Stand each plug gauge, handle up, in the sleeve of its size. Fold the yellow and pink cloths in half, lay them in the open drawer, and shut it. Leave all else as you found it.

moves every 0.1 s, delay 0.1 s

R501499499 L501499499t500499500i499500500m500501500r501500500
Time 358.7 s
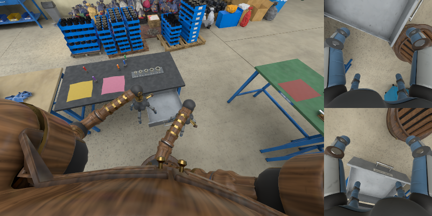C560 R543717338500600500401500515196t500390679i609500679m500609679r391500679e493651247 L458710364500600500599500485195t500610679i610500679m500390679r390500679e380646295

Rt500506500i494500500m500494500r506500500 L498498499500503500500t500494500i494500500m500506500r506500500
Rt500512500i489500500m500489500r511500500 L495496500500507500500t500488500i488500500m500512500r512500500
R500498499i489500500m500489500r511500500 L491494500500512500500t500489500i488500500m500512500r512500500
R500497499t500509500i489500500m500489500r511500500 L489493501500515500500t500491500i489500500m500511500r511500500
R501497499t500506500i489500500m500489500r511500500 L487493501500517500500t500494500i489500500m500511500r511500500
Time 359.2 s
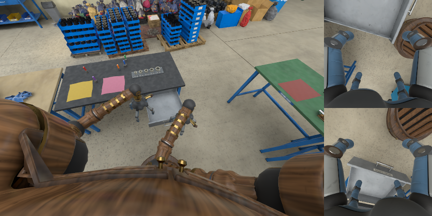C560 R542717338500600500401500515177t500402679i598500679m500598679r402500679e493651247 L455708364500600500596500471175t500598679i597500679m500403679r403500679e377643295

R501497499t500505500i489500500m500489500r511500500 L487492501500518500500t500495500i489500500m500511500r511500500e483481507
R501497499t500505500i489500500m500489500r511500500 L487492501500518500500t500495500i489500500m500511500r511500500e483480507
Rt500507500i489500500m500489500r511500500 L487492501500517500500t500493500i489500500m500511500r511500500e485482505
R501498499t500508500i489500500m500489500r511500500 L487492501500517500500t500492500i489500500m500511500r511500500e486483504
Rt500508500i489500500m500489500r511500500 L487492501500517500500t500491500i488500500m500511500r512500500e487482504
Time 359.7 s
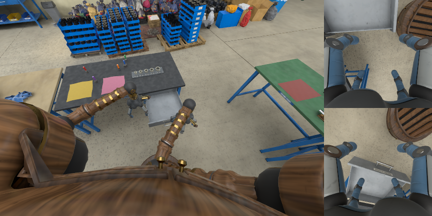C560 R543716338500600500401500515151t500412679i582500679m500582679r418500679e493651247 L448704365500600500580500440150t500588679i581500679m500419679r419500679e369633298

R500498499t500508500i489500500m500489500r511500500 L487492501500517500500t500491500i488500500m500512500r512500500
R500498499t500509500i489500500m500489500r511500500 L487492501500518500500t500491500i488500500m500512500r512500500
R501498498t500509500i488500500m500488500r512500500 L487493501500517500500t500491500i495500500m500505500r505500500
R501498498t500509500i488500500m500488500r512500500 L488493501500516500500t500491500i496500500m500505500r504500500
R501498499t500509500i488500500m500488500r512500500 L490493501500513500500t500491500i498500500r502500500
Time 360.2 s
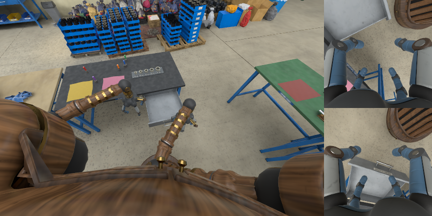C560 R543715338500600500401500515121t500425679i565500679m500565679r435500679e493651247 L440701366500600501556500417122t500574679i567500679m500433679r433500679e361624299

Rt500511500i487500500m500487500r513500500 L493495500500510501500t500499499i494500499m500505499r506500499
R501499499t500512500i487500500m500487500r513500500 L497497500500506500500t500492498i484500497m500516497r516500497
Rt500512500i487500500m500487500r513500500 L499498499t500496500i499500500m500500499r501500500
Rt500513500i487500500m500487500r513500500 Lt500492499i494500499m500506499r506500499
Rt500513500i487500500m500487500r513500500 Lt500500501i508500502m500492502r492500502
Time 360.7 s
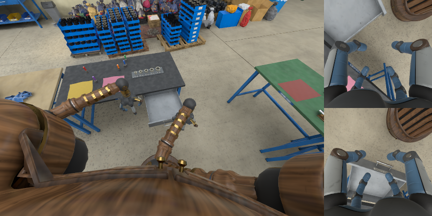C560 R543715338500600500401500515086t500442679i547500679m500547679r453500679e493651247 L437699367500600501544500410103t500565678i558500678m500442677r442500678e358619299

Rt500513499i487500499m500487499r513500499 L501499499i506500501r494500501
Rt500513499i487500499m500487499r513500499 Lm500494501
Rt500513500i494500500m500494500r506500500
R501499498t500512500i495500500m500495500r505500500 L502498498
Rt500511500i497500500m500497500r503500500
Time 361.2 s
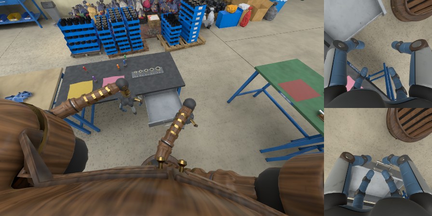C560 R543714338500600500401500515050t500462679i531500679m500531679r469500679e493651247 L437699367500600500544500410110t500565679i564500679m500436679r436500679e358620299

Rt500502499i493500498m500493498r507500498
Rt500507496i483500493m500483493r517500493
Rt500503500i499500500m500499500r501500500
Rt500506498i495500497m500495497r505500497
Rt500510497i490500495m500490495r510500495
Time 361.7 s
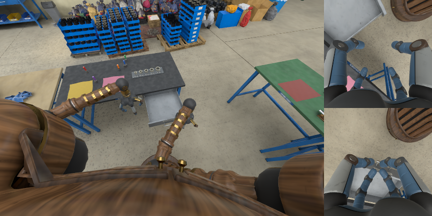C560 R543714338500600500401500515029t500472677i521500676m500521676r479500676e493651247 L437699367500600500544500410110t500565679i564500679m500435679r435500679e358620299

R501500499t500500501i506500502m500506502r494500502
R501501500501501500500t500500501i500500501m500500501r500500501
R501502500t500494504i512500506m500512506r488500506e505505498
R501502500501501500500t500497502e509507497 Le500497504
R502502500501501500500i506500502m500506502r494500502e509507497
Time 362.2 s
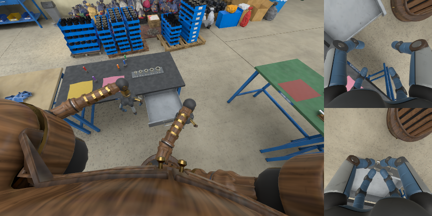C560 R543715338500600501401500516030t500474678i524500678m500524678r476500678e494651246 L437699367500600500544500410110t500565679i564500679m500435679r435500679e358619299

R503503501501502500500e510507497
R502504502501502500500e512508497
R502505502502502500500e513510496
R502505502502502500500e515511495
R503505502502503500500e517511495
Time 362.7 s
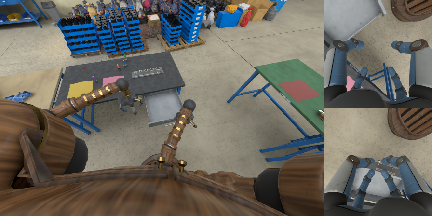C560 R544717340501600503402500520036t500472679i528500679m500528679r472500679e500656244 L437699367500600500544500410110t500565679i565500679m500435679r435500679e358618300

R503505502502503501500e519511495
R504506503502503501500e521512495
R503506504502503501500e522513496
R503506504502503501500e524513496
R503506504502503501500e526512496
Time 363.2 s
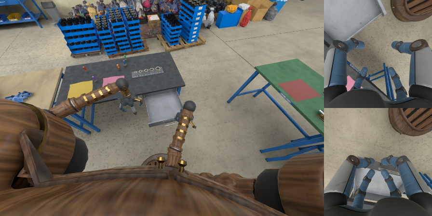C560 R545721343501600506403499526036t500472679i528500679m500528679r472500679e510662240 L437699367500600500544500410110t500565679i565500679m500435679r435500679e358618300

R503505504502504501500e528512496
R504505504502504501500e529512498
R504505505502504502500e531511499
R504505505502504502500e533510500
R504504505501504502500e534510501
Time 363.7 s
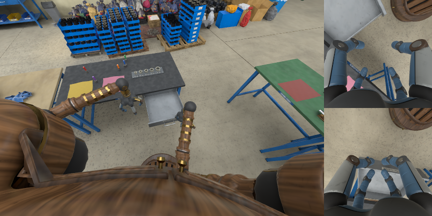C560 R546725346500600509406497534036t500472679i528500679m500528679r472500679e529670238 L437699367500600500544500410110t500565679i565500679m500435679r435500679e358619300

R504503506501504502500e535509503
R504502506501504502500e536508505
R504502506501504502500e537506506
R504501507501504502500e538505508
R505500507501505502500e539503510
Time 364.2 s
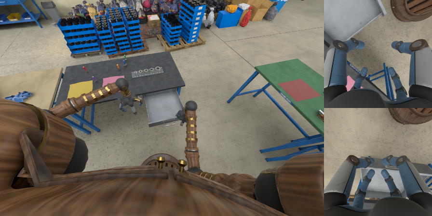C560 R548726350499599511409495541036t500472679i528500679m500528679r472500679e544674239 L437699367500600500544500410110t500565679i565500679m500435679r435500679e357619300

R505499507500505502500
R504498507500504503500
R505497507500505502500
R504496508499505502500
R504495509499505502500
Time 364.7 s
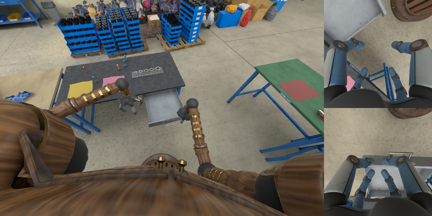C560 R549725355498599511413493549036t500472679i528500679m500528679r472500679e563674244 L437699367500600500544500410110t500565679i565500679m500435679r435500679e357619299

R504494509499505502500e537493520
R503493508499505502500e536492521
R503492508499505502500e533490522
R503491509499505501500e530489523
R503490510498505501500e528488525
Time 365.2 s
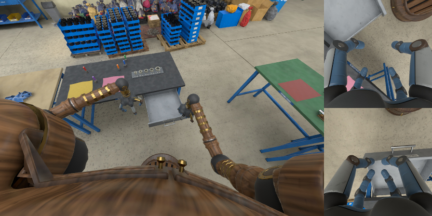C560 R550722360497600508419493558036t500472679i528500679m500528679r472500679e583671255 L437699367500600500544500410110t500565679i565500679m500435679r435500679e357619299

R502489509498505502500e526487525
R501488509499505501500e525485524
R501488509499505500500e522485524
R501488509498505501500e520484524
R500487509498505501500e518484524
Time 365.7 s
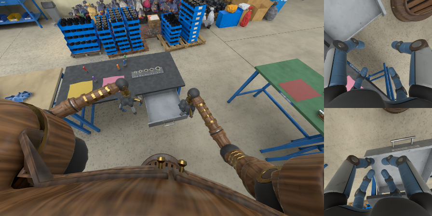C560 R551716366498600505425495566036t500472679i528500679m500528679r472500679e596663267 L437699366500600500544500410110t500565679i565500679m500435679r435500679e357618299

R500487509499505500500e516484523
R499487508499505500500e514484522
R499487507499504500500e513484521
R499487507499504500500e511484520
R499488507499504500500e509485519
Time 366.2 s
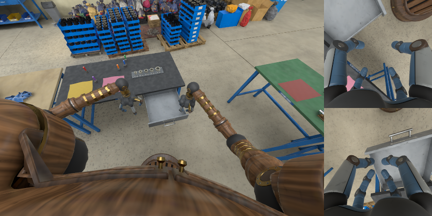C560 R550709371499600503432497573036t500472679i528500679m500528679r472500679e605655279 L437699366500600500544500410110t500565679i565500679m500435679r435500679e357618299

R499488506499504500500e508486518
R499488505499504500500e507487517
R499489505499503500500e505487516
R499490504499503500500e504488514
R499491503e504489512
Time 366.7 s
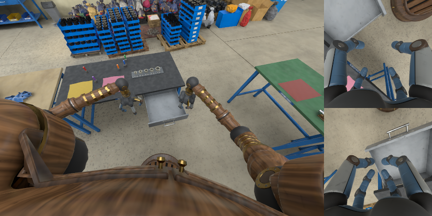C560 R549703374500600501438499578036t500472679i528500679m500528679r472500679e609647288 L437699366500600500544500410110t500565679i565500679m500435679r435500679e357619299

R499492503500502500500e503490511
R499494502500502500500e501492510
R500495501500502500500e501494508
R500496500e500495507
R500497500
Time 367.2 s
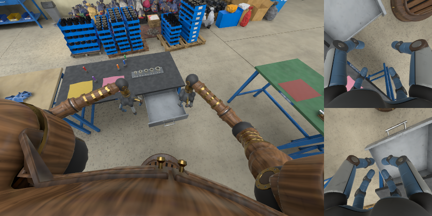C560 R548700376500600500441500580036t500472679i528500679m500528679r472500679e611643293 L437699366500600500544500410110t500565679i565500679m500435679r435500679e357618299

R500498499500500500500
hold
R501499499
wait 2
B501501500
B503503501
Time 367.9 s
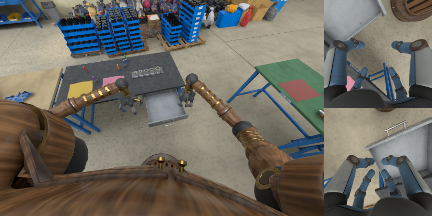C560 R548699376500600500441500580036t500472679i528500679m500528679r472500679e611642294 L437699366500600500544500410110t500565679i565500679m500435679r435500679e357619299

B506507503
B509511504
B513516505
B517520507
B520523508
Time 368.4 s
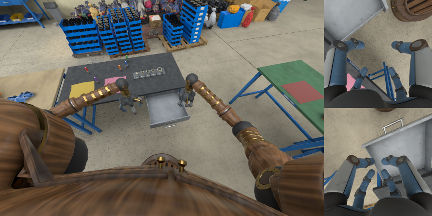C560 R548699377500600500441500580036t500472679i528500679m500528679r472500679e610642294 L436699367500600501544500410110t500565679i565500679m500435679r435500679e356619300

B522527509
B525530510
B528533512
B531537513
B533540514
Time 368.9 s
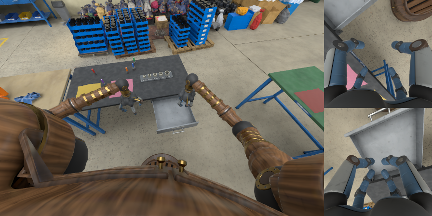C560 R548699377500600500441500580036t500472679i528500679m500528679r472500679e608642297 L436699367500600501544500410110t500565679i565500679m500435679r435500679e354619301

B535543515
B537545516
B539548516
B541550517
B542551518
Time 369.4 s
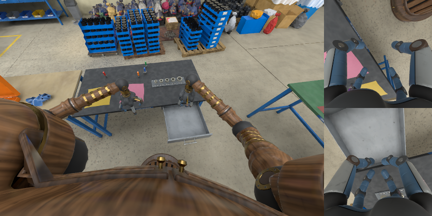C560 R548699376500600500441500580036t500472679i528500679m500528679r472500679e611642294 L436699366500600501544500410110t500565679i565500679m500435679r435500679e357619299

B543552519
B545554519
B546555519
B546556519
B546556519
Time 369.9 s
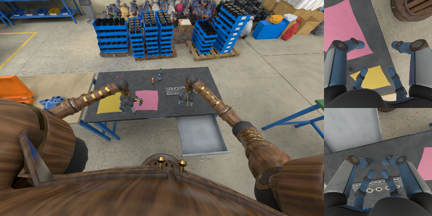C560 R548699376500600500441500580036t500472679i528500679m500528679r472500679e611642294 L436699366500600500544500410110t500565679i565500679m500435679r435500679e357619299

B546556519
B545556520
B545555519
B545554519
B544553519
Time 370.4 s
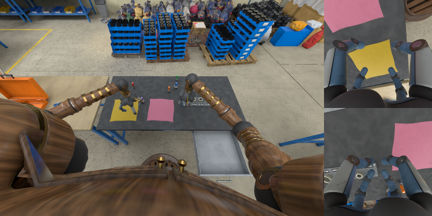C560 R548699376500600500441500580036t500472679i528500679m500528679r472500679e611642293 L437699366500600500544500410110t500565679i565500679m500435679r435500679e357618299

B542552518
B541550517
B540548516
L501499498500500501500 B538545516
B535543515
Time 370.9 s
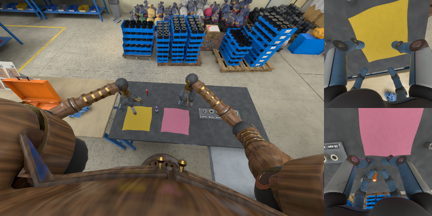C560 R548699376500600500441500580036t500472679i528500679m500528679r472500679e609642296 L437699366500600500544500410110t500565679i565500679m500435679r435500679e355618300

B533540514
B531537513
B528534512
B526531511
B523527509
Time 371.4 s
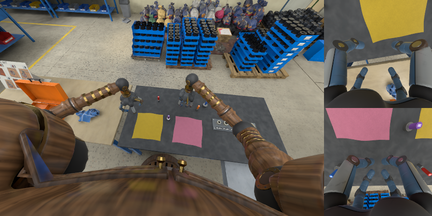C560 R548699376500600500441500580036t500472679i528500679m500528679r472500679e611642293 L437699366500600500544500410110t500565679i565500679m500435679r435500679e357618299

B520524508
B517520507
B513516506
B510512504
B507508503
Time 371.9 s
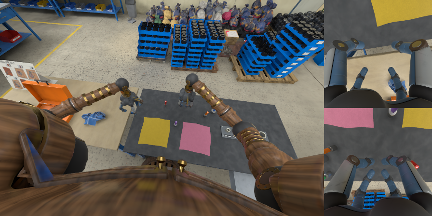C560 R548699376500600500441500580036t500472679i528500679m500528679r472500679e612642293 L437699366500600500544500410110t500565679i565500679m500435679r435500679e358618298

hold
hold
hold
hold
hold
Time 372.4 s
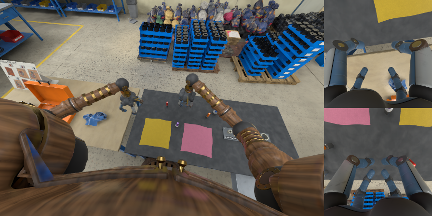C560 R548699376500600500441500580036t500472679i528500679m500528679r472500679e611642293 L437699366500600500544500410110t500565679i565500679m500435679r435500679e357618299

R499500498
R496500487
R491500474
R487501463500501500500
R484500456e505509483
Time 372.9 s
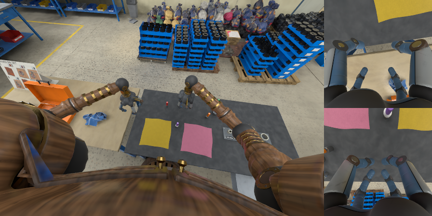C560 R546699370500600500441500580036t500472679i528500679m500528679r472500679e611645289 L437699366500600500544500410110t500565679i565500679m500435679r435500679e357618299

R482501453e517495492
R482502453e519489496
R484504455499501500500e517488499
R486505459e511495497
R490508469e502503493
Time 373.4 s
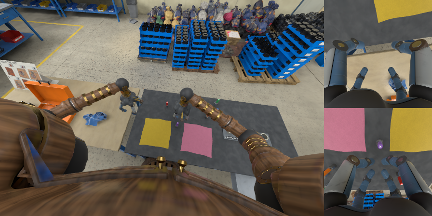C560 R536701346501600502442499581036t500472679i528500679m500528679r472500679e618645283 L437699366500600500544500410110t500565679i565500679m500435679r435500679e357619299

R493510480e498505493
R497507490
hold
hold
hold
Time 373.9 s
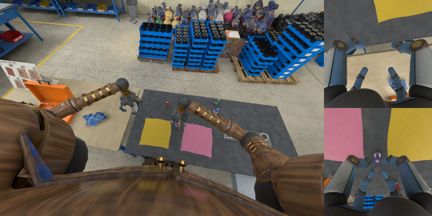C560 R532704337500600501442500582036t500472679i528500679m500528679r472500679e619646280 L437699366500600500544500410110t500565679i565500679m500435679r435500679e357619300

hold
R502506496
R503514494
R502517495
R502515498
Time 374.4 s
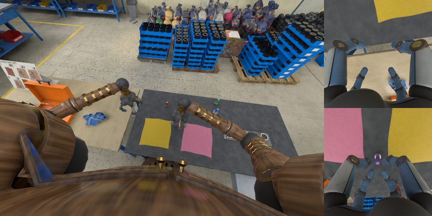C560 R533708336500600500442500582036t500472679i528500679m500528679r472500679e619647278 L437699366500600500544500410110t500565679i565500679m500435679r435500679e357619299

R501508499 L501499499
R501502499
hold
hold
R501504499t500503500i498500500m500498500r502500500
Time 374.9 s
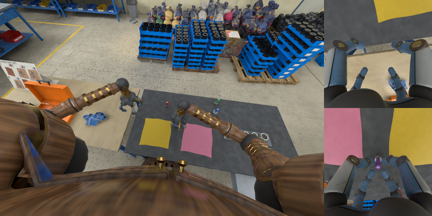C560 R533712336500600500442500582036t500472679i528500679m500528679r472500679e619648277 L437699366500600500544500410110t500565679i565500679m500435679r435500679e357619300

R501508499t500505500i495500500m500495500r505500500
R501508498t500505500
R500507498t500505500i495500500m500495500r505500500
R500506499t500505500i495500500m500495500r505500500
R501504499t500505500i495500500m500495500r505500500
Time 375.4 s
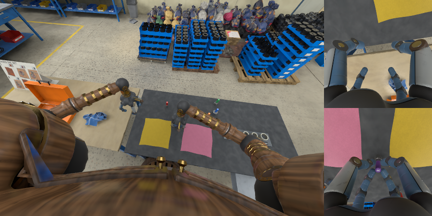C560 R533716336500600500442500582025t500478679i523500679m500523679r477500679e619648276 L437699366500600500544500410110t500565679i565500679m500435679r435500679e357619300

R501502499t500506500i495500500m500495500r505500500
R501501499t500506500i495500500m500495500r505500500
Rt500506500i495500500m500499500r505500500
Rt500501499i494500499r503500499
Rt500503499i498500499m500496499
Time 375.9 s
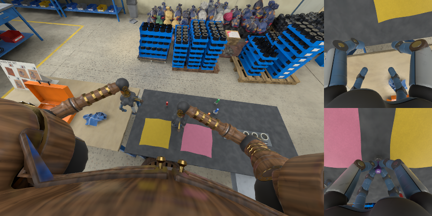C560 R533717336500600500442500582015t500485680i516500680m500520680r483500680e619649276 L437699366500600500544500410110t500565679i565500679m500435679r435500679e357619300

Rt500509495i489500494m500486493r512500493
Rt500515492i481500488m500477487r521500488
hold
R500497499m500479488
R500487499
R502476499r519499489
R509465498t500514491i481501488m500478487r520499488
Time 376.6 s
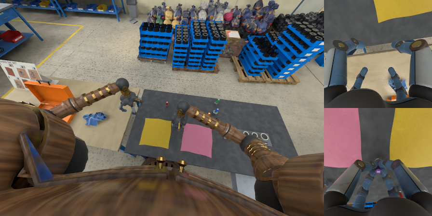C560 R533715335500600500442500582012t500487679i515499679m500518679r484500679e619648276 L437699366500600500544500410110t500565679i565500679m500435679r435500679e357619299

R518462497t500515490i479502486m500475485r522501486
R534474495t500516490i477503485m500471482r523504485
R548490492i477503485m501469480r523506485
R555498491499500500500m501469480e536483472
R555499491i477504486r523507485e534481471
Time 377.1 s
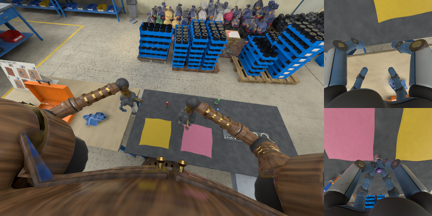C560 R547701334500600501442499582011t500490677i513498677m499520680r486497678e630643270 L437699366500600500544500410110t500565679i565500679m500435679r435500679e357619299

R554499492
R553499492
R553499492t500513492i478505485r523508485
R554499491
R554499491m502468479
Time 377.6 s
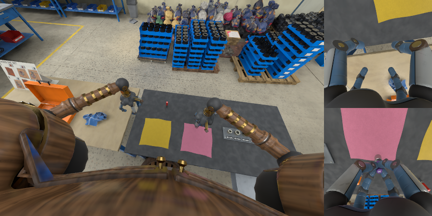C560 R576701330500600500442500581011t500490677i513499677m499520681r486497678e646632252 L437699366500600500544500410110t500565679i565500679m500435679r435500679e357619300

R554498492
R554498492t500512493r523509485
R553499492
R553499492t500511493m501467478r523509485
R553499492
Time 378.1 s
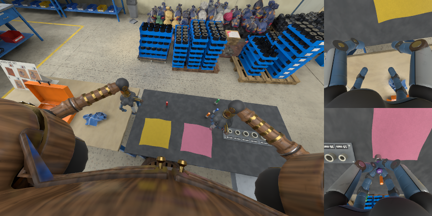C560 R606701325500600500442500581011t500490677i513499677m500521681r486498678e656622234 L436699367500600500544500410110t500565679i565500679m500435679r435500679e357619300

R553498491
R553498491
R553499492500501500500t500510494i478506486m501466477r523510485
R553499492e506485488
R553499492e506484491
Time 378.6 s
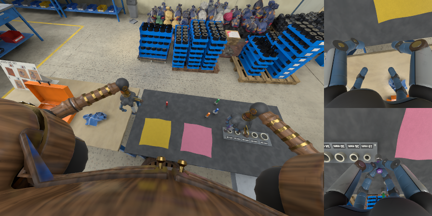C560 R636701321499600500442500582011t500490677i513499677m500521681r486498678e660613221 L436699367500600500544500410110t500565679i565500679m500435679r435500679e357619300

R553498492500500499500t500509495m501465476r523510485
R552498492
R552498491
R549500492
R542502493t500508496i478507486m501464476r523511485
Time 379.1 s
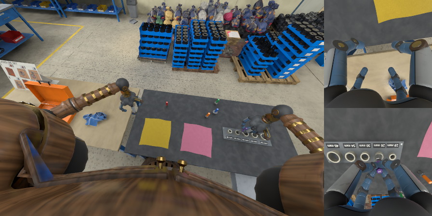C560 R666702317499600499443500582011t500490677i513499677m500521681r486499678e662606216 L436699367500600500544500410110t500565679i565500679m500435679r435500679e356619300

R527508495e502498504
R512511497
R503507499
R499501499t500507496i478508486m501464475
hold
